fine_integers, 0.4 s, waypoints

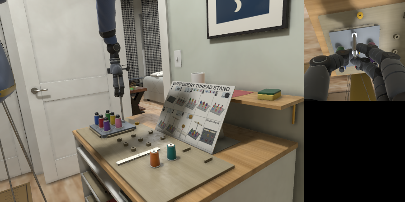R 673 105 215, -1 0 -100, -6 -100 0, 0, tips 0 -10 176, 15 12 178, -15 1 174. Camera 344 -1099 422, 40 89 -21, 90 -42 -8
67308,10532,21483,31355,-964,-197,0,0,-974,17585,1517,1243,17786,-1517,88,17358

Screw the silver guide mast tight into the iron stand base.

67974,10971,21541,28136,-13851,-120,0,0,1134,16479,1517,-743,16897,-1517,-652,16986
